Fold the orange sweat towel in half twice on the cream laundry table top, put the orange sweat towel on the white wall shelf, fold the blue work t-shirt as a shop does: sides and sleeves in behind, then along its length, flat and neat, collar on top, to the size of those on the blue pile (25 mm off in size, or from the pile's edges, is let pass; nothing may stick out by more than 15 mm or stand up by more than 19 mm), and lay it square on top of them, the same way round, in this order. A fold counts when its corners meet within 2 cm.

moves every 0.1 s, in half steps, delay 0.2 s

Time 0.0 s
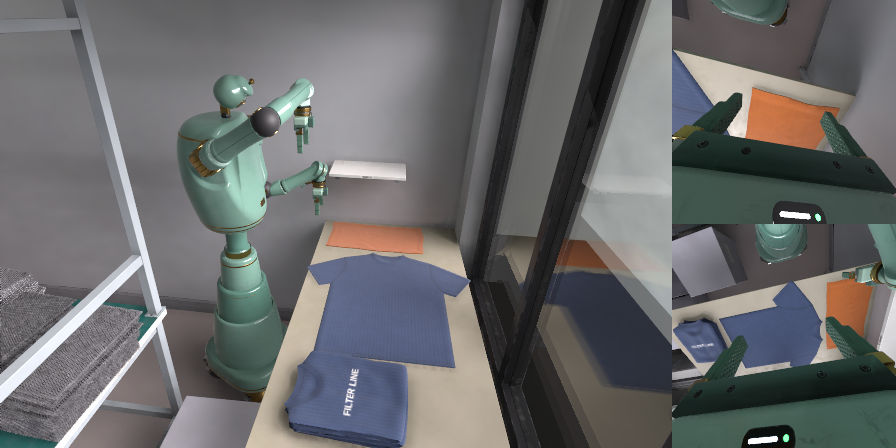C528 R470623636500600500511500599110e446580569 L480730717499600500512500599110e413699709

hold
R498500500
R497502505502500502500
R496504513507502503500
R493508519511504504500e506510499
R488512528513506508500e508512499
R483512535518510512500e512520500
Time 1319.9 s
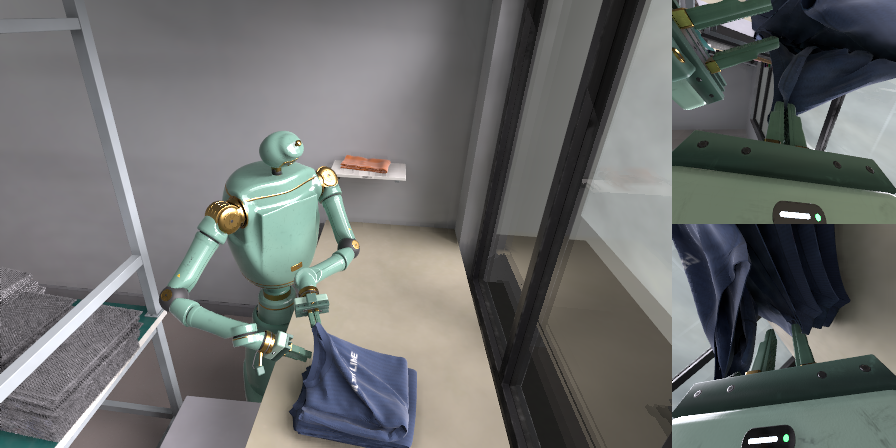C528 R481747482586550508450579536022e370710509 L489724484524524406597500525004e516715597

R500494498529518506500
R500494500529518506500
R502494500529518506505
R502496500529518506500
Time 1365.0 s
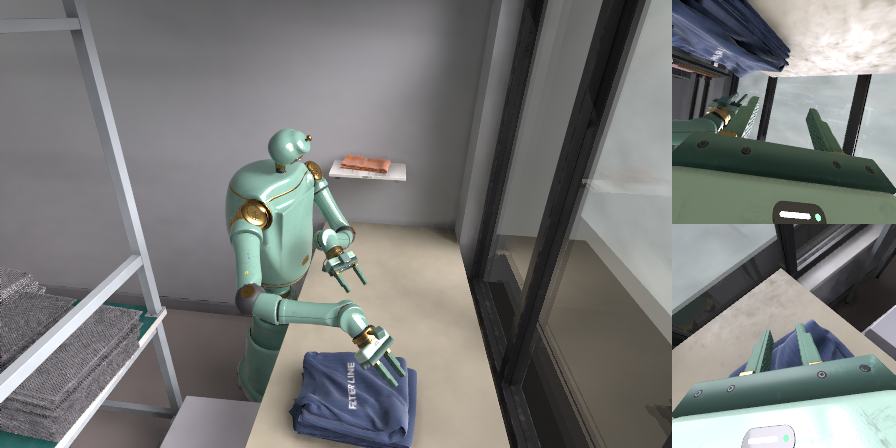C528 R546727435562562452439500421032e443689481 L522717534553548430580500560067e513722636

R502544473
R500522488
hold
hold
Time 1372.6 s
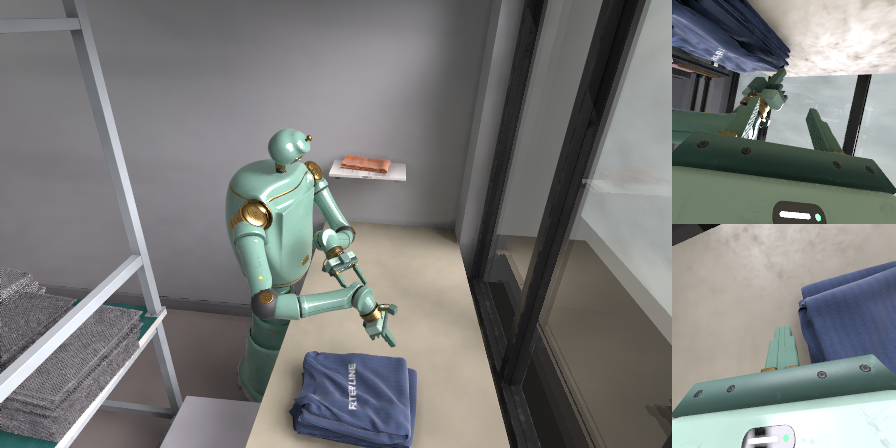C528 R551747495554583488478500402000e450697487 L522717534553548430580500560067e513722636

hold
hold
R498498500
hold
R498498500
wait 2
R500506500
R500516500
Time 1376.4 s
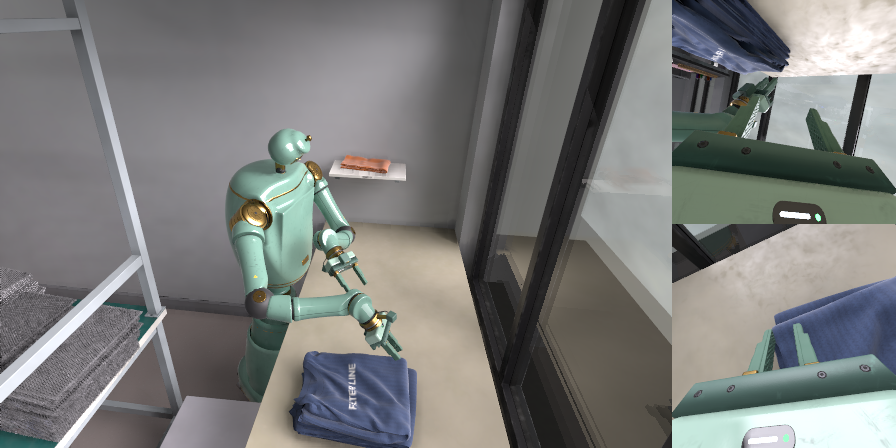C528 R554743477563575479469500405027e447695485 L522717534553548430580500560067e513722636

R516538496
R516514496
R513488494
R505466495
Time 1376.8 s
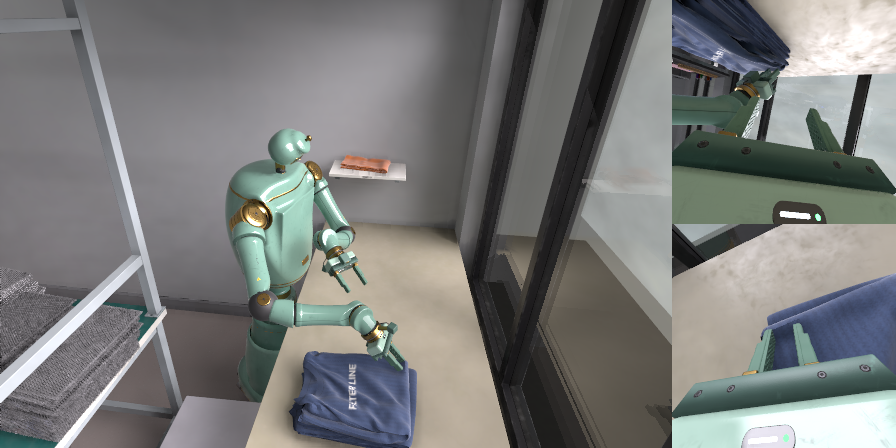C528 R556752477564574479469500405027e450699487 L522717534553548430580500560067e513722636

R499454496
R495454497
R497462496
R500478498
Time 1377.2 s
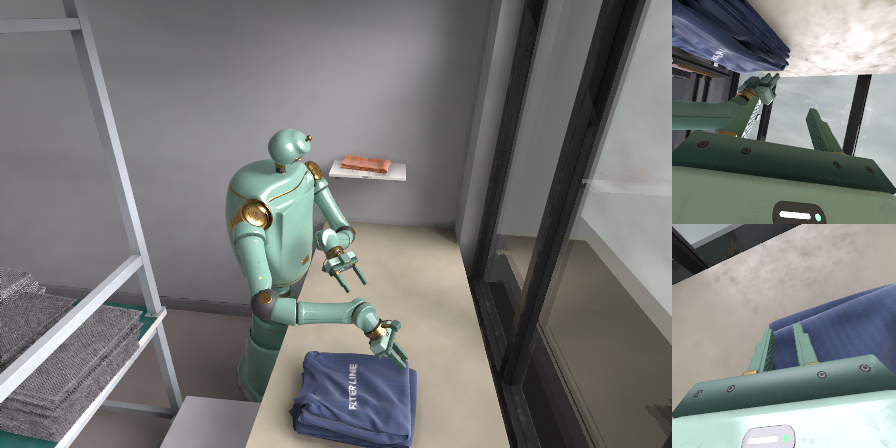C528 R557744476564574479469500405027e450695486 L522717534553548430580500560067e513722636

hold
hold
R496498484500502500500
R493498467500504498500
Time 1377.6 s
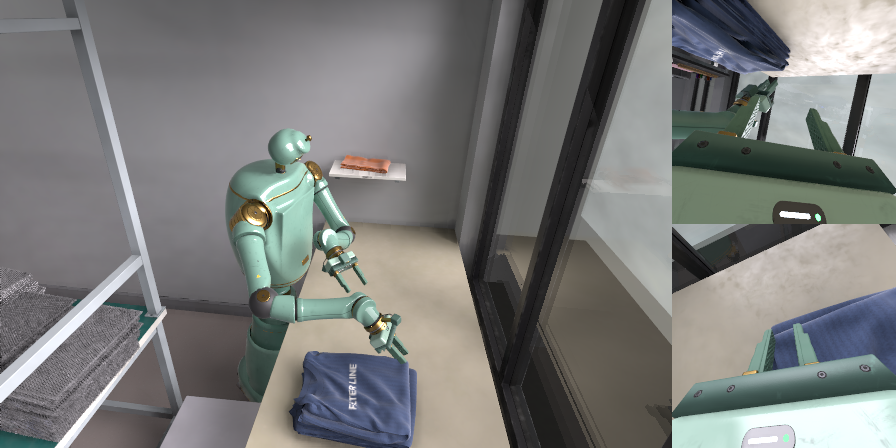C528 R557741475564574479469500405027e450694485 L522717534553548430580500560067e513722636

R490498447500506498500
R488500431500508498500
R488498419499508496500
R488498415497510496500
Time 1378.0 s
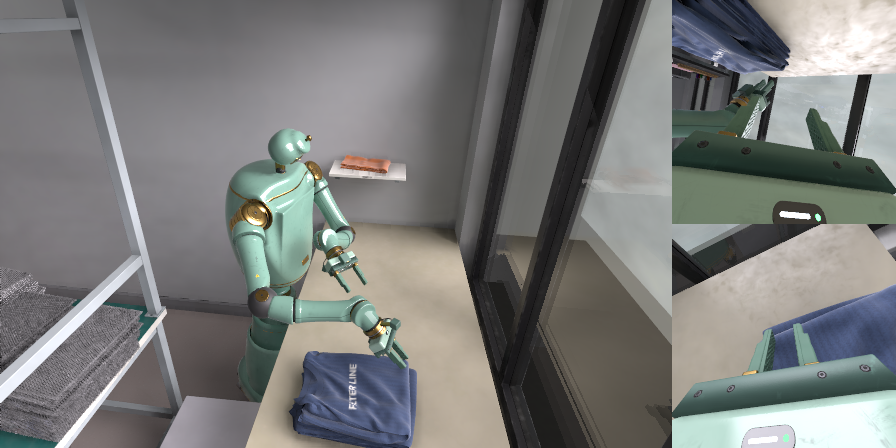C528 R555741466563574477466500406027e448693484 L522717534553548430580500560067e513722636

R486496415497512496500
R486498421497512496500
R489498427497510496500
R490498433497510496500
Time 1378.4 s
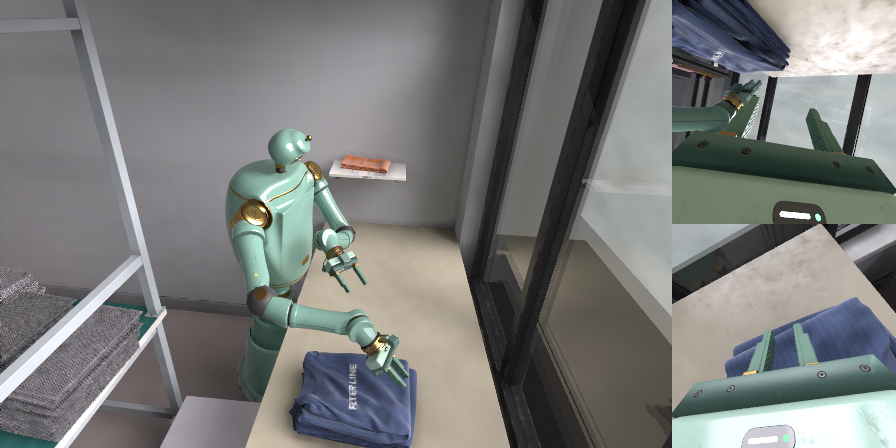C528 R553741448563572471459500409027e449691484 L522717534553548430580500560067e513722636

R489498441497512496500
R490498447497512496500
R493498454497512496500
R494498460497512496500
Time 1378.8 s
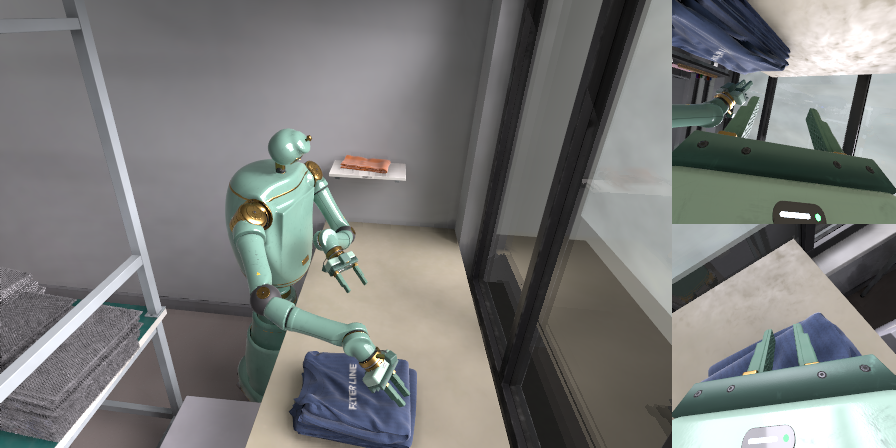C528 R551741434563570465452500412027e452691484 L522717534553548430580500560067e513722636

R495500468497512496500
R495502477498510498500
R498508484498508498500
R499518490498506498500
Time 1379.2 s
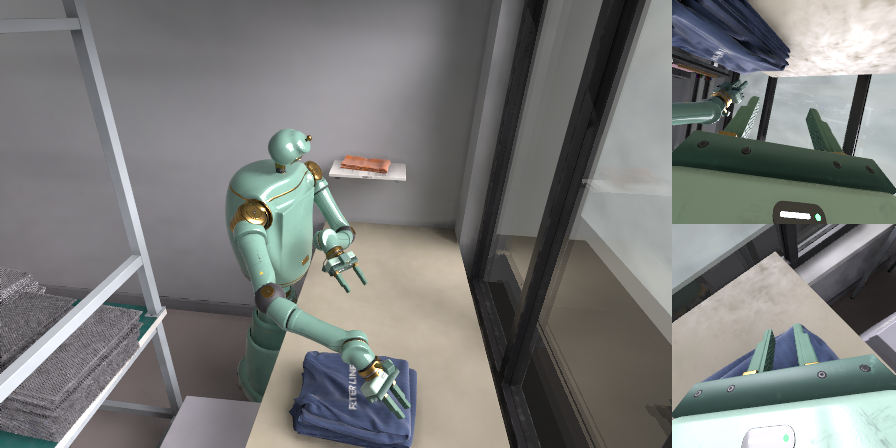C528 R550741426561568459445500417027e455691485 L522717534553548430580500560067e513722636

R501542494500504498500
R502560498
R498540500
R494504501
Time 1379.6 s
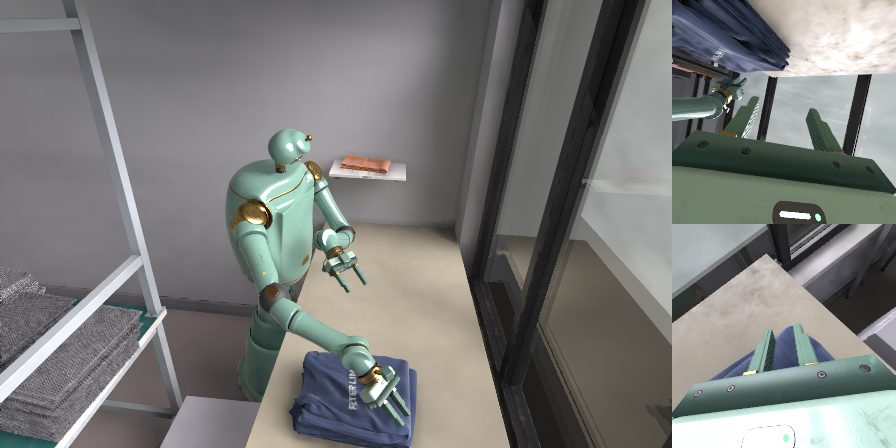C528 R550748424560567457442500419027e460693489 L522717534553548430580500560067e513722636

R490472503
R487456506
R489454506
R491462505
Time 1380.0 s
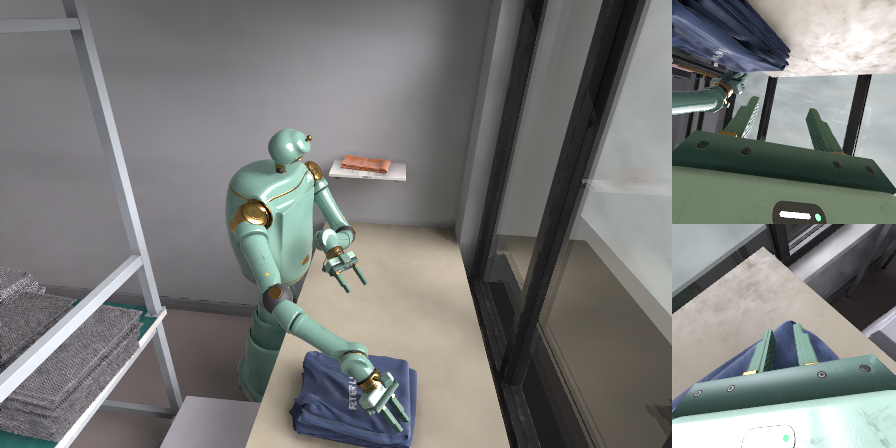C528 R548747424560567456442500419027e455693486 L522717534553548430580500560067e513722636

R494476503
hold
hold
hold
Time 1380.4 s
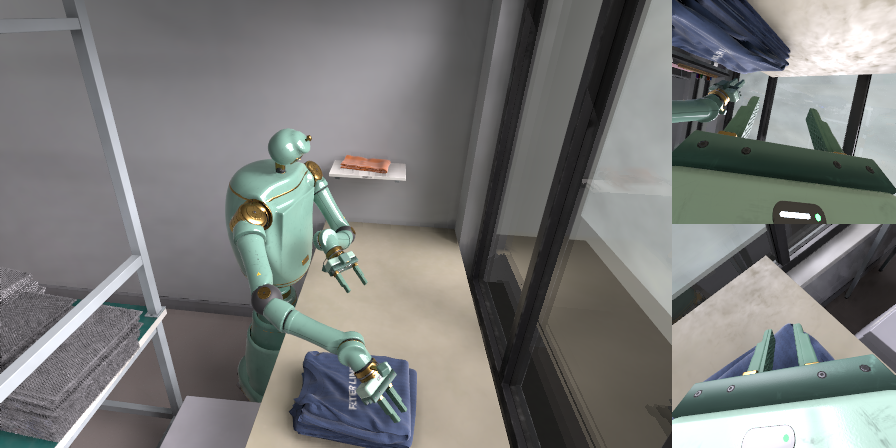C528 R547741425560567456441500419027e452691484 L522717534553548430580500560067e513722636

hold
hold
R487498506
R471498512500498502500
R454498517503496504500
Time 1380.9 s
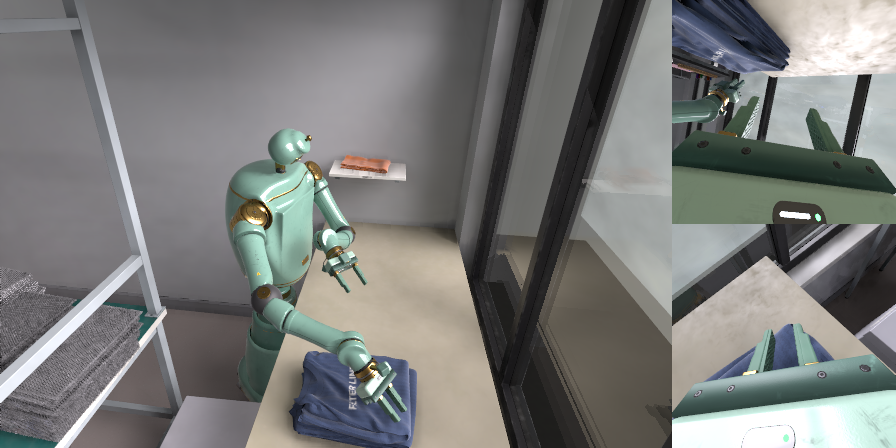C528 R546741425560567457441500419027e450691484 L522717534553548430580500560067e513722636

R442498521503494504500
R433498524503494506500
R429498526505494505500
R433500524505492505500
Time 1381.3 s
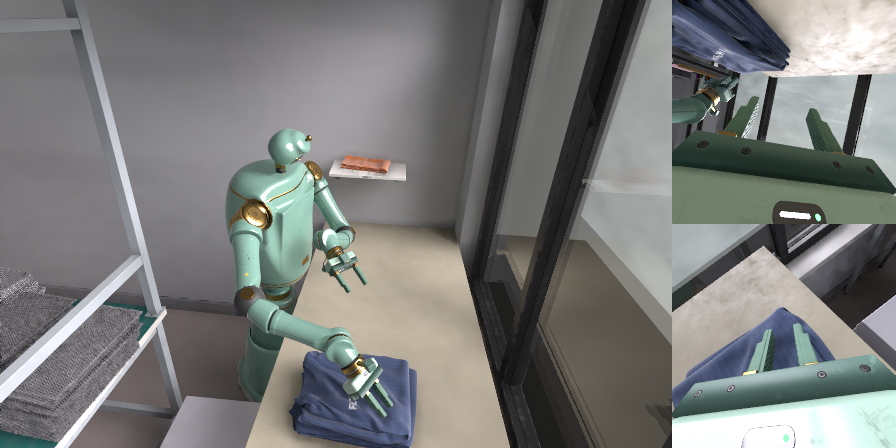C528 R534740429560569459444499417027e436689480 L522717534553548430580500560067e513722636

R438500521505492507500
R446500518505492507500
R454500517503492506500
R464500513503492506500
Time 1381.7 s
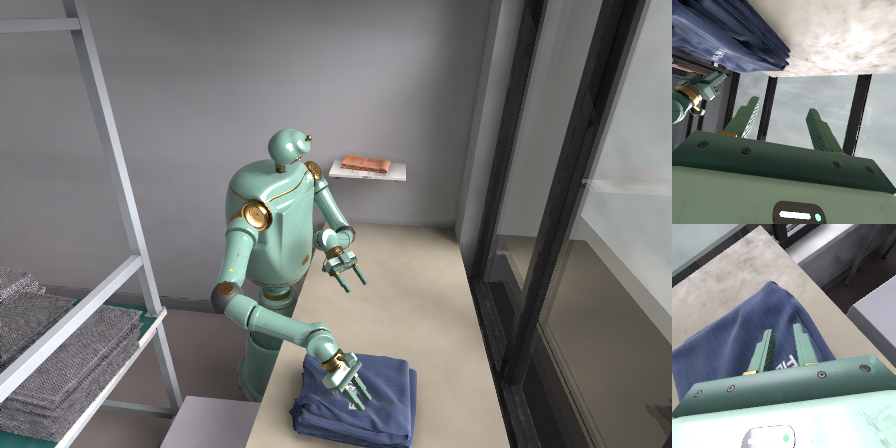C528 R521740434558573465448500414027e423683477 L522717534553548430580500560067e513722636

R473502510505494505500
R483510507505496505500
R488522504503496504500
R494544501
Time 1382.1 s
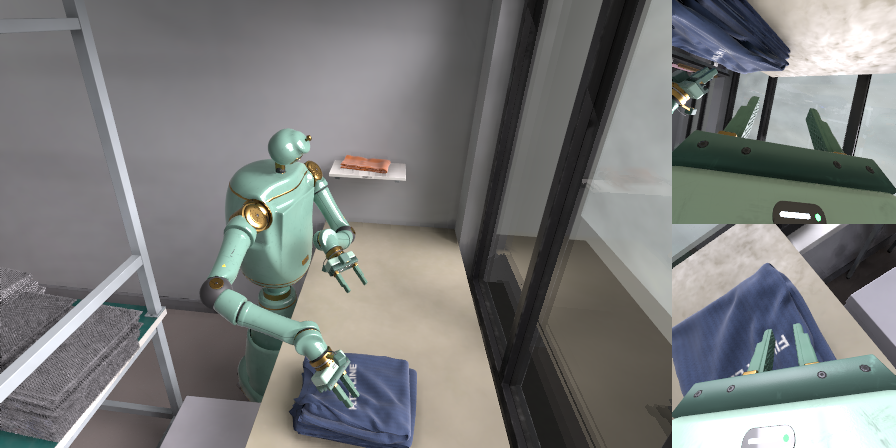C528 R515741436557576469452500412027e418679477 L522717534553548430580500560067e513722636

R496556499
R493536497
R490502499
R488472500
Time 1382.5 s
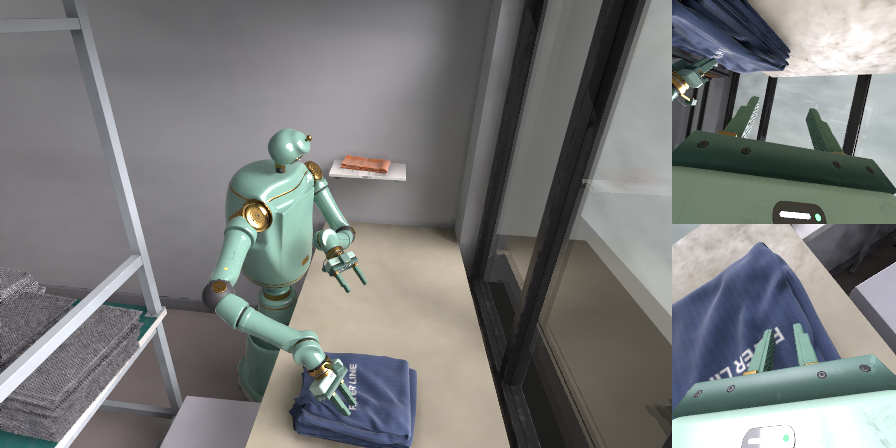C528 R513751436557577470453500412027e419683478 L522717534553548430580500560067e513722636

R488456502
R490456501
R492464501
R496478501
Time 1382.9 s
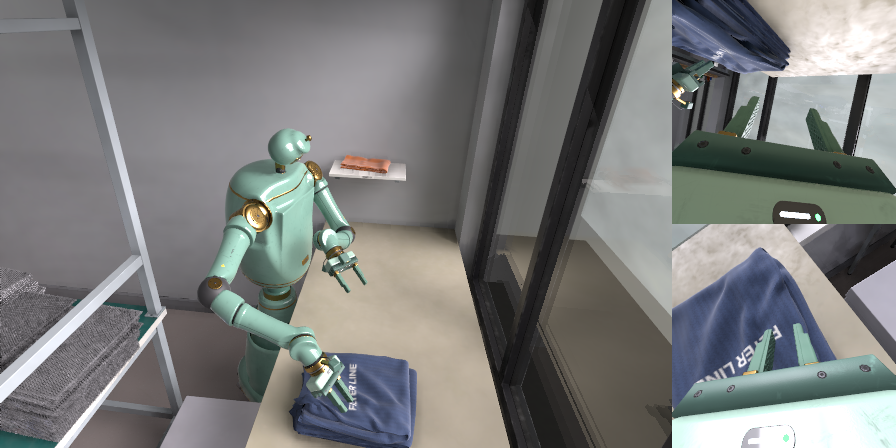C528 R511743436557576470453500412027e416678477 L522717534553548430580500560067e513722636

R498490500
hold
hold
R487500506500500502500
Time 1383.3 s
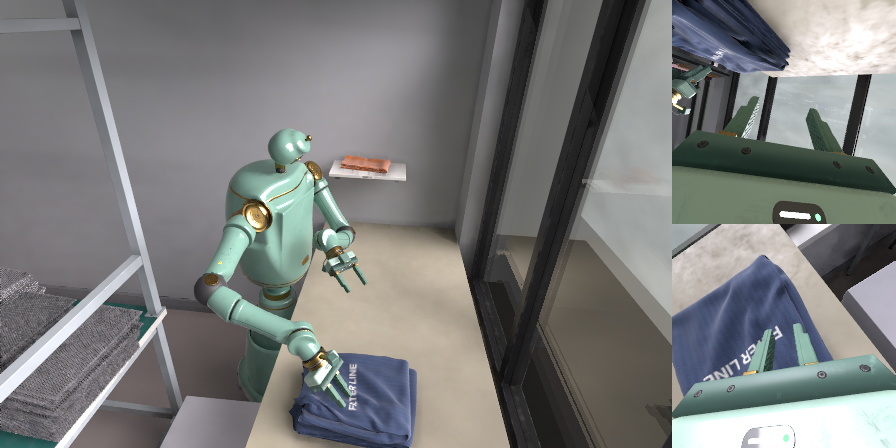C528 R510741436557577470453500412027e415676477 L522717534553548430580500560067e513722636

R472498514503500504500
R455498521503500506500
R443498526503500506500
R438500529505500507500
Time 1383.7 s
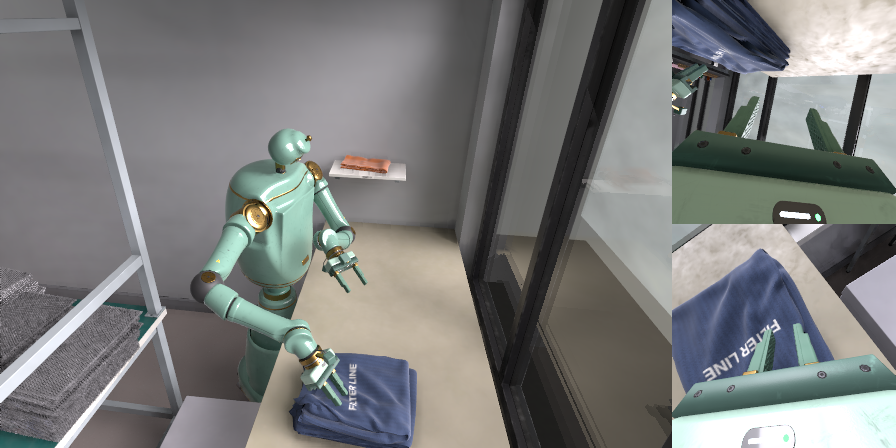C528 R505740438555578471453500412027e410672477 L522717534553548430580500560067e513722636

R436500530505500509500
R439500525506500511500
R449500522506500511500
R462502518506498511500
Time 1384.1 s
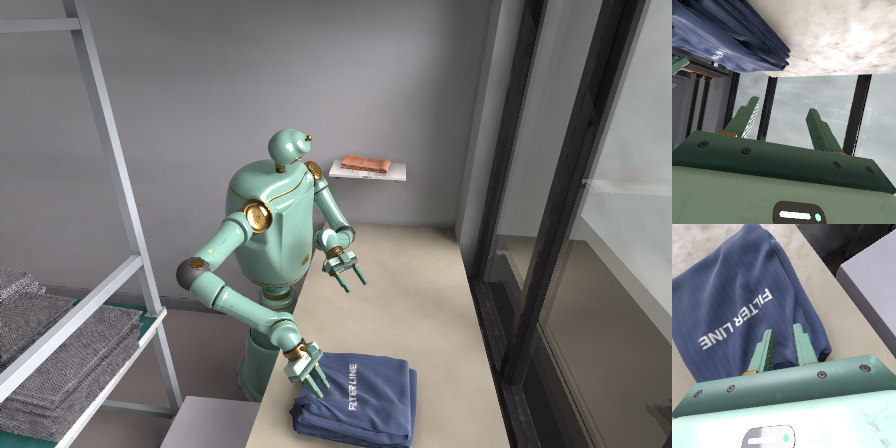C528 R491740444550582473453500412027e403662478 L522717534553548430580500560067e513722636

R475506512505498509500
R487526506505500505500
R492546499
R495552495
